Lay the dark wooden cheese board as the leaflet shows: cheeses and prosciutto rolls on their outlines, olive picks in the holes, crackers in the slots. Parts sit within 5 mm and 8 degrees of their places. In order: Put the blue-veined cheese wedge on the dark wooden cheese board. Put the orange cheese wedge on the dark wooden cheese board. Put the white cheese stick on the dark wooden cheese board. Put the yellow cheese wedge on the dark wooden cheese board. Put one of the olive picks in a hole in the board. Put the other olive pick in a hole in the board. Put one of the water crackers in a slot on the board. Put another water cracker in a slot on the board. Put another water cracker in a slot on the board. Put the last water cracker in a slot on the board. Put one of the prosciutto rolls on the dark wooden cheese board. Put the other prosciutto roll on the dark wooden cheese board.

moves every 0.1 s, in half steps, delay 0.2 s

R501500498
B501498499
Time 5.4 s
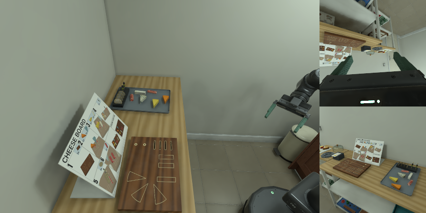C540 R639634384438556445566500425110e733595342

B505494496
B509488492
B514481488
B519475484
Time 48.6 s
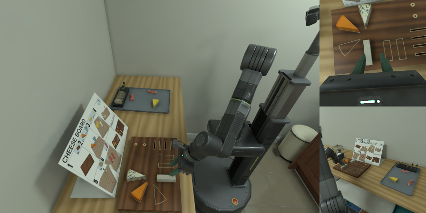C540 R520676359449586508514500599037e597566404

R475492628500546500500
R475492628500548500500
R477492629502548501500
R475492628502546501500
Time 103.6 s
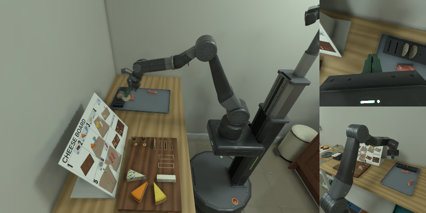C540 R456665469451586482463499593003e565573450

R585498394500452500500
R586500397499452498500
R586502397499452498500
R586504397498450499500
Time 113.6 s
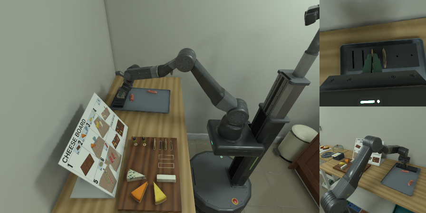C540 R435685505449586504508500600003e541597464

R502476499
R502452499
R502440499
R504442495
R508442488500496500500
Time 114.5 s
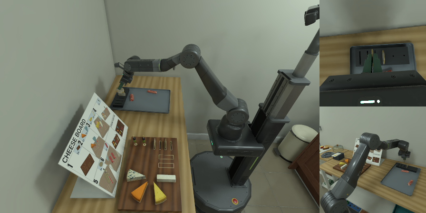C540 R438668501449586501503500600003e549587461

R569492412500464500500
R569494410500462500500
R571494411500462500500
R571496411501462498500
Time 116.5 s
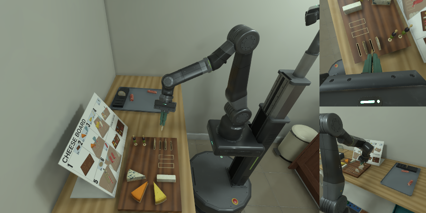C540 R512667410489586451402500522003e594560436

R528542469500486500500
R512546487500494500500
R505538497
R502522501
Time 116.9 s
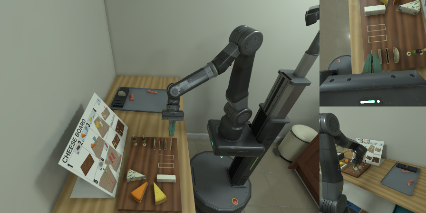C540 R523673398498586450400500504003e594560433

hold
hold
hold
hold
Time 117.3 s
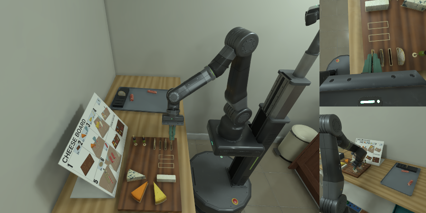C540 R523679397498586449400500503003e590561432

hold
R499500502
R499500504
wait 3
R503502497
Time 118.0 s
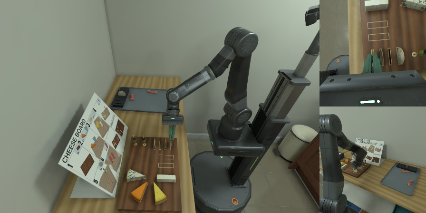C540 R523679398498586449400500503003e590562432

R504506495
R501508496
R501508498
R502508501
R502508501
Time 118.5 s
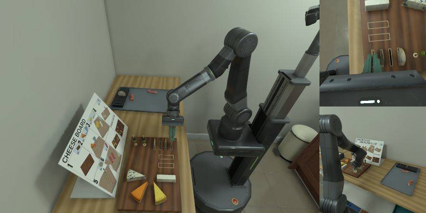C540 R523680397498586449400500503003e589562431

R500508500
R500510500
hold
hold
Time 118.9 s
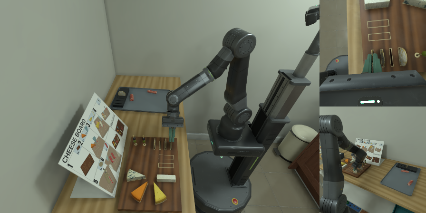C540 R523682397498586449400500503003e587563431

hold
R502506501
R502514501
R502514501
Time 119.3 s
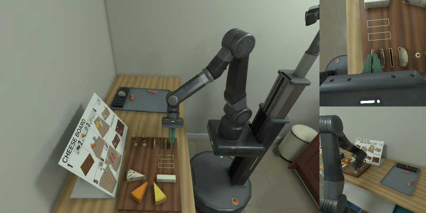C540 R523683397498586449400500503003e587563431

R499508502500500500514
hold
R502500501
hold
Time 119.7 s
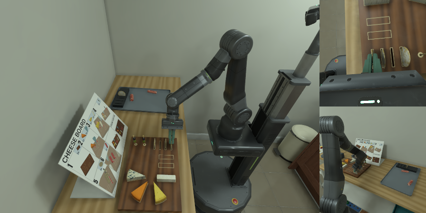C540 R523686397498586449400500503003e585563430

hold
hold
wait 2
R501480511
R501460525
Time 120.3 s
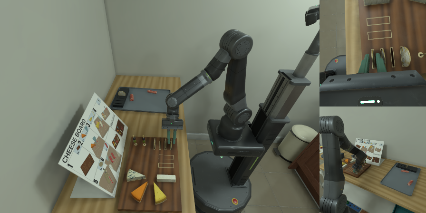C540 R523686397498586449400500503017e585563430

R496446541500504500500
R486444552500510500500
R468454570500520500500
R449470585500532500500
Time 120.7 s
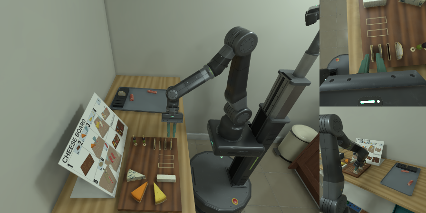C540 R521675405496586450400500507017e592561435

R433480595500540500500
R428486597500542500500
R426488599500544500500
R425488601499546502500
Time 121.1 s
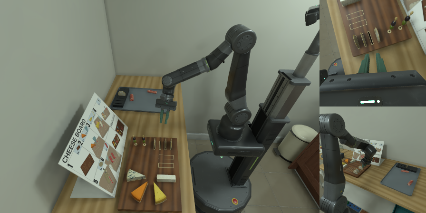C540 R508670425483586452406500534017e590561440

R427490601499546502500
R427490601502546501500
R427492603502544501500
R429492602499544502500
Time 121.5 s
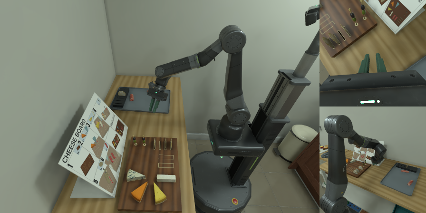C540 R492668448468586461423500564017e583564446

R429492604499546502500
R429492602502546501500
R429494602502546501500
R429496602501546502500
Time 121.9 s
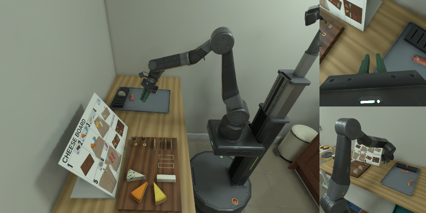C540 R476666471456586473449500586017e575568453

R429496604501546502500
R429496602499544502500
R432496600499544502500
R435498595502542501500
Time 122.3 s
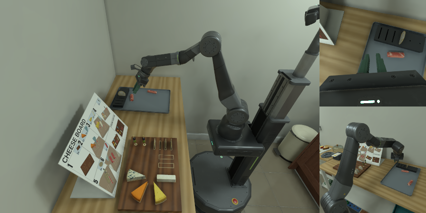C540 R460666494450586489480501598017e564575459

R442508574502534501500
R451520552501524502500
R462526528501514502500
R476526509
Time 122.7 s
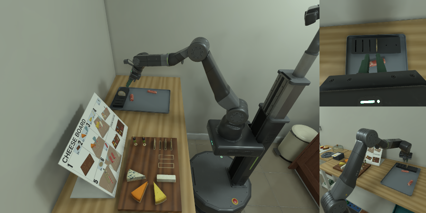C540 R448668511448586503506500600017e553585465

R488516498
hold
hold
R502498499
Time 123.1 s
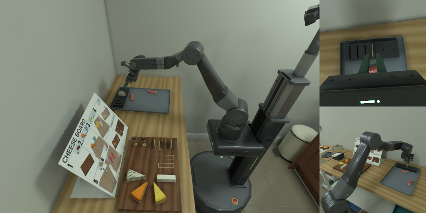C540 R444672513448585504508500600017e550588466

hold
hold
R503498497
hold
R501498496
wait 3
R494510498
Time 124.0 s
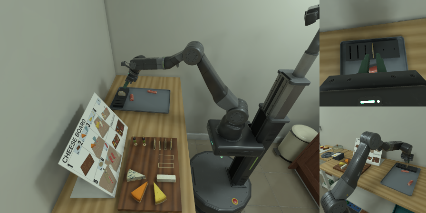C540 R444672512448585504508500600017e550588466

R486524498
R482534499
R481534500
R481532500
R481530500
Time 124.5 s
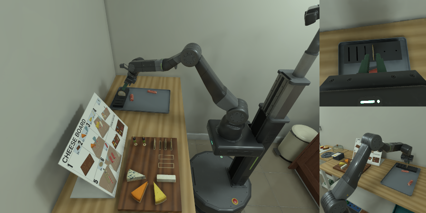C540 R441678512448585504508500600017e545593467

R485528502
R487522500
R494510498
R501502498
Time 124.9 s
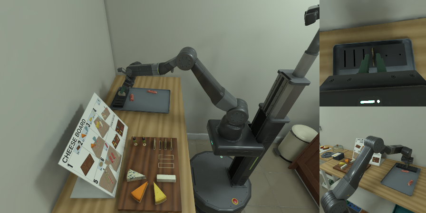C540 R436685513448585504508500600017e541598468

hold
R502498499500502500489
hold
hold
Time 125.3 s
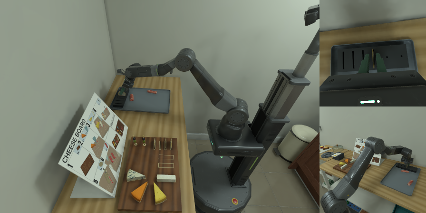C540 R436686513448585504508500600017e541598468

hold
hold
hold
hold
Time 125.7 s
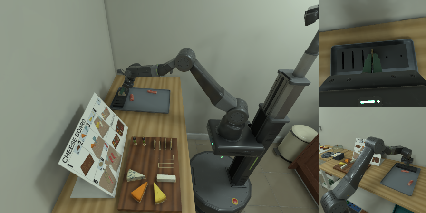C540 R436686513448585505509500600003e541598468

hold
R501476498
R501454498
R503442497
R504440495
R508442488500494500500
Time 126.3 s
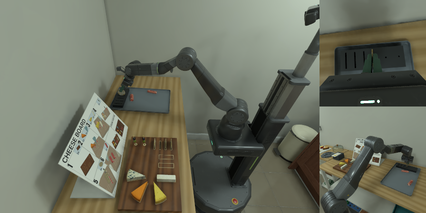C540 R436678513448585505509500600003e543596467

R516448474500490500500
R530460451500480500500
R544476426500470500500
R552486413500466500500
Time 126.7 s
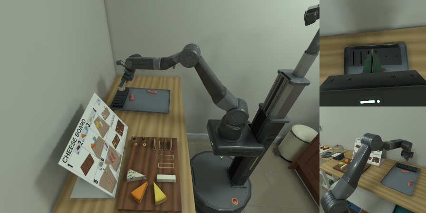C540 R439667507448585500500500600003e548589464

R558492407500464500500
R558494405500462500500
R558494405501462498500
R558494407501462498500
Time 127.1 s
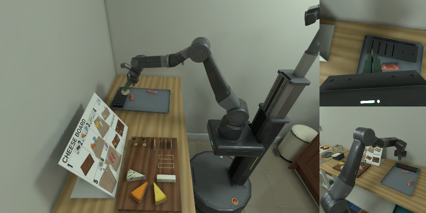C540 R451665487449585487474500596003e558579458

R560496407498462499500
R560498405498462499500
R560498405500462500500
R560498407501462498500
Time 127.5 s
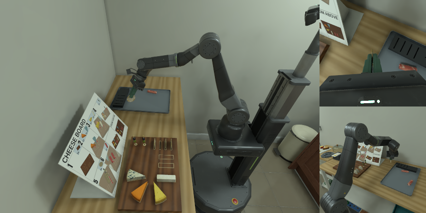C540 R462665469454585474451500587003e565573453

R560500407501462498500
R560502407498462499500
R562502408498462499500
R561502410500462500500
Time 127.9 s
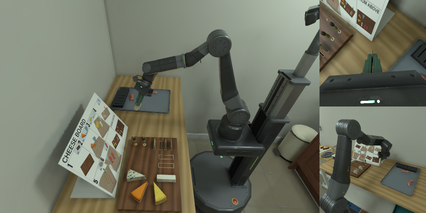C540 R476665446465585462425500567003e574567446

R561502410500462500500
R561504410501462498500
R563504410499462498500
R563506410498462499500
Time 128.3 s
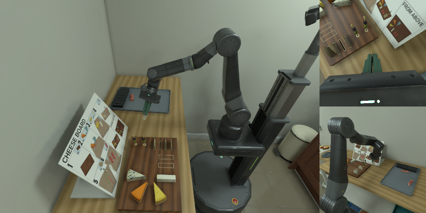C540 R488666429476586454411499546003e579565442

R560506412500462500500
R559508416500464500500
R555514423498468499500
R540528445498476499500
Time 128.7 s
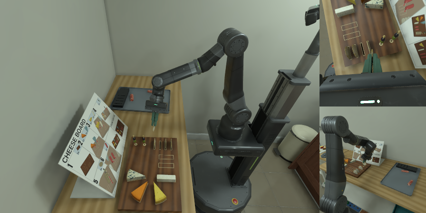C540 R502668407492586449401500515003e584563435

R525542468500486500500
R511546485500494500500
R506538495
R502522501
